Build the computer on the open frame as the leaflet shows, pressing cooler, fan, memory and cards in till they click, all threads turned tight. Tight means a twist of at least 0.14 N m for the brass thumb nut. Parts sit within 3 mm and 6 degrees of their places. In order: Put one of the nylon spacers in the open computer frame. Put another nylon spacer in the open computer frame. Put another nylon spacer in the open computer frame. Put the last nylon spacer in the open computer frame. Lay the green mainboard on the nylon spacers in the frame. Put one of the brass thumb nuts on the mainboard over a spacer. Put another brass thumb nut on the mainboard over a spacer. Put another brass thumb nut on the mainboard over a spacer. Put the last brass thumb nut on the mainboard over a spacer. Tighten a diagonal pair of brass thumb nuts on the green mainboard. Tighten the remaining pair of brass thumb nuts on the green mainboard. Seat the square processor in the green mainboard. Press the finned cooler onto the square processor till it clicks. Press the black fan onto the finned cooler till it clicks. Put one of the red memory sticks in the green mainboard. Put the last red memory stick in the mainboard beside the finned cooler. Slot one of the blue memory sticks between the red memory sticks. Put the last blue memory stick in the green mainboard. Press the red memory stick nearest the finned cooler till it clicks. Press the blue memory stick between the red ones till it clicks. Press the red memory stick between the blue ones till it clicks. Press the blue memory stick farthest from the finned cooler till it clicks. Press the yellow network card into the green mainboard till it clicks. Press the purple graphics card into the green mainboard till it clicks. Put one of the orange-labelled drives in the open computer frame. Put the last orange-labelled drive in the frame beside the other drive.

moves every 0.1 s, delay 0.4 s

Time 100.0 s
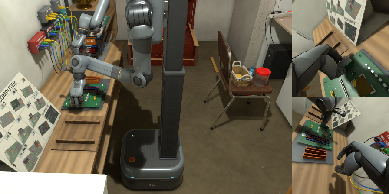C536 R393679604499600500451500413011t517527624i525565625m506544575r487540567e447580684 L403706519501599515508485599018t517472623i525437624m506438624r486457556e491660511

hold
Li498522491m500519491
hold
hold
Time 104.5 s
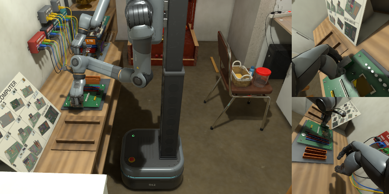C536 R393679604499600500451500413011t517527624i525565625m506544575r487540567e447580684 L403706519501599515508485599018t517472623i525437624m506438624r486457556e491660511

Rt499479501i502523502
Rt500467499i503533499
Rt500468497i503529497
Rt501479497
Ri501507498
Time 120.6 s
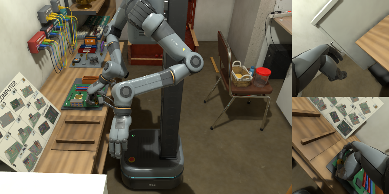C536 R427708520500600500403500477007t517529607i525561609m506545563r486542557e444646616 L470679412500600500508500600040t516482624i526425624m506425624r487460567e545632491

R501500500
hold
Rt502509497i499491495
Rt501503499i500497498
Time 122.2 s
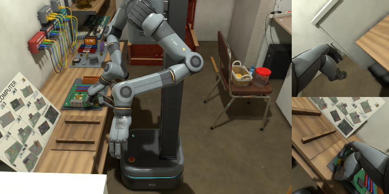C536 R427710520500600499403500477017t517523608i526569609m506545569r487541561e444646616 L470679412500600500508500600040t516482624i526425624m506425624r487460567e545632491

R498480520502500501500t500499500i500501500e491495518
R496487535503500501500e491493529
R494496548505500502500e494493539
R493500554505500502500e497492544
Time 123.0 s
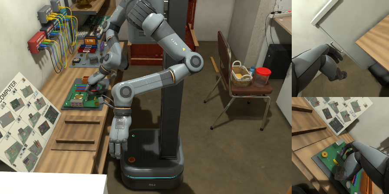C536 R425701537497600505403498477018t517523608i526570609m506544575r487540566e441643628 L470679412500600500508500600040t516482624i526425624m506425624r487460567e545631491

R493501554505500502500e506479542
R494501554505500502500e508477540
R494501554505500502500e510475538
R494501554505500502500e512473536
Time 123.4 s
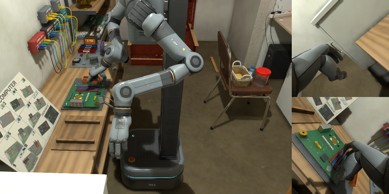C536 R422702561493599511403496477018t517523608i526570609m506544575r487540566e441638648 L470679412500600500508500600040t516482624i526425624m506425624r487460567e545632491

R494501555505500503500e514471534
R493501555505501503500e516471532
R493501554505501502500e517470529
R494502554504500502500e518469526
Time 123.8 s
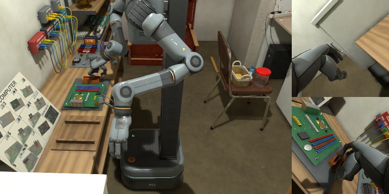C536 R419702585490598518403494476018t517523608i526570609m506544575r487540566e444628666 L470679412500600500508500600040t516482624i526425624m506425624r487460567e545631491

R494502554504500502500e519469523
R493501555505501502500e520471520
R494501555505501503500e520472517
R494501554505500503500e519473514
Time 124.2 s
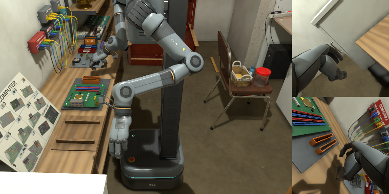C536 R416702608486596525403492476018t517523608i526570609m506544575r487540566e451615680 L470679412500600500508500600040t516482624i526425624m506425624r487460567e545631491

R494501554505500502500e518475511
R493501554504500502500e516477508
R493501554504500503500
R493501554504500503500
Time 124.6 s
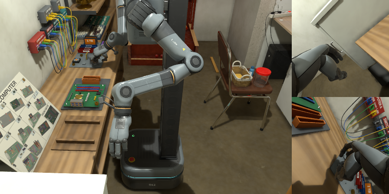C536 R414703632483593531403490476018t517523608i526570609m506544575r487540566e460602688 L470679412500600500508500600040t516482624i526425624m506425624r487460567e545632491

R494502553505501502500
R494501551505501502500
R495501546504500502500
R496500534
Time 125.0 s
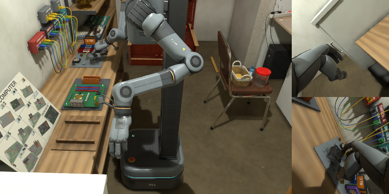C536 R410703656479590537404488475018t517523608i526570609m506544575r487540566e467592692 L470679412500600500508500600040t516482624i526425624m506425624r487460567e545631491

R498500520501500501500
R499500510
hold
hold
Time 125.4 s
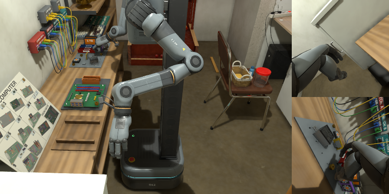C536 R408704677477587543404487475018t517523608i526570609m506544575r487540566e472587694 L470679412500600500508500600040t516482624i526425624m506425624r487460567e545631491

hold
hold
R500506499501501500500
R500513499501501501500e490510498
R500519499
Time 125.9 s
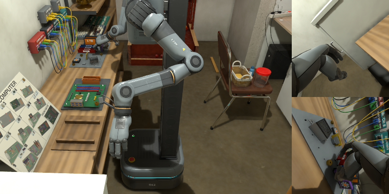C536 R407704681476587543404486475018t517523608i526570609m506544575r487540566e473586694 L470679412500600500508500600040t516482624i526425624m506425624r487460567e545631491

R499522499501500500500
R500519500
R501513500
hold
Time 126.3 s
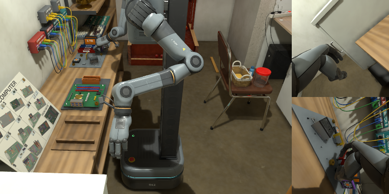C536 R407707680476586544404486476018t517523608i526570609m506544575r487540566e471589694 L470679412500600500508500600040t516482624i526425624m506425624r487460567e545631491

hold
R500500500
Rt501505500i500494500
hold
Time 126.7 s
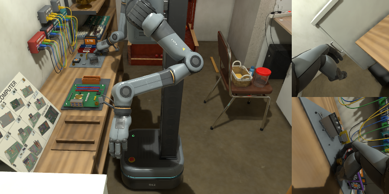C536 R408715680476586545404486476018t517523608i526570609m506544575r487540566e467595692 L470679412500600500508500600040t516482624i526425624m506425624r487460567e545631491

Ri499494500
Rt500502500i500494500
Ri500494500
Rt500502500i500494499
Rt500500499i500498498
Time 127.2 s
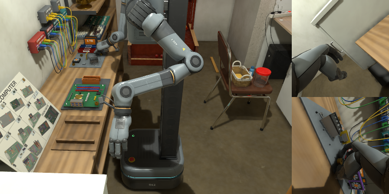C536 R407715680476586545404486476012t517526608i526566609m506544575r487540566e467596692 L470679412500600500508500600040t516482624i526425624m506425624r487460567e545631491

Rt501505497i500495496m500500498r500501498
Rt501510496i499492495m500500497r500500497
Rt501510496i499491495m500500497
Rt502511496i499489495m500500497r500500497
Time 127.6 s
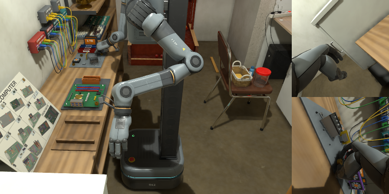C536 R408715680476586545404486476008t517527608i525560610m506544575r487540566e467596692 L470679412500600500508500600040t516482624i526425624m506425624r487460567e545631491

Rm500500497r500500497
Rm500500497r500500497
Rm500500497r500500497
hold
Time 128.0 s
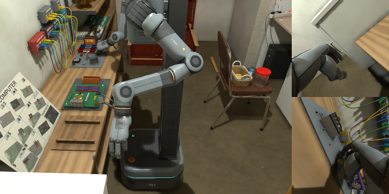C536 R408715680476586545404486476006t517529607i525560608m506544572r487540564e467596692 L470679412500600500508500600040t516482624i526425624m506425624r487460567e545631491

R500497500m500500497r500501497
R500491499
R500485499
R500480499m500501498r500501499
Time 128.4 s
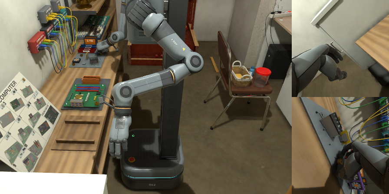C536 R408715680476586545404486476006t516529607i525560609m506544568r487540560e467596692 L470679412500600500508500600040t516482624i526425624m506425624r487460567e545631491

R500479496500499500500
R502480492500497500500
R504483483500495500500
R505487472500492500500
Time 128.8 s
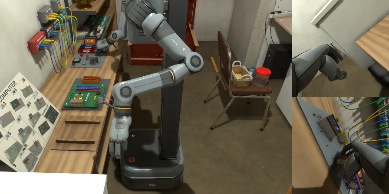C536 R408711680476586545404486476006t516529607i525560609m506544565r487541557e469593693 L470679412500600500508500600040t516482624i526425624m506425624r487460567e545631491

R507492461500489500500
R509497452500487500500
R510500449500486500500e491510498
R510500448499486500500e488511497
